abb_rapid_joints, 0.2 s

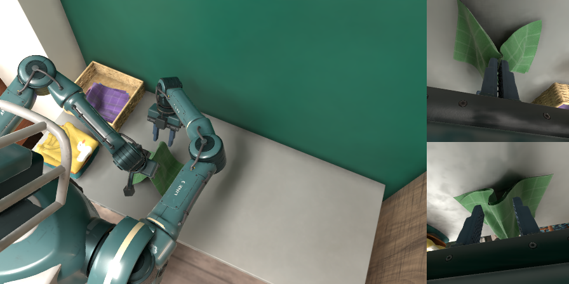R joints 88 10 -106 61 -66 91 47, 474 -57 860, -40 -2 -91, 2 -100 1, 44. L joints 100 -1 -110 109 77 -73 114, 347 -65 881, 28 1 -96, 0 100 0, 4. Torso joints 372. Base. Camera -15 -396 1911, 46 15 -88, 39 -92 5
T_ROB_R: MoveAbsJ [87.5,10.0,-106.0,60.8,-66.5,90.9,46.8], vmax, fine, tool0;
T_ROB_R: g_MoveTo 44.4;
T_ROB_L: MoveAbsJ [100.3,-1.3,-110.4,109.4,77.3,-73.4,113.8], vmax, fine, tool0;
T_ROB_L: g_MoveTo 3.9;
Set_torso [372.2];
Set_base [0.0,0.0,0.0];

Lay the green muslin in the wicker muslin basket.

T_ROB_R: MoveAbsJ [86.3,8.9,-105.9,57.9,-65.0,93.1,45.4], vmax, fine, tool0;
T_ROB_L: g_MoveTo 5.8;
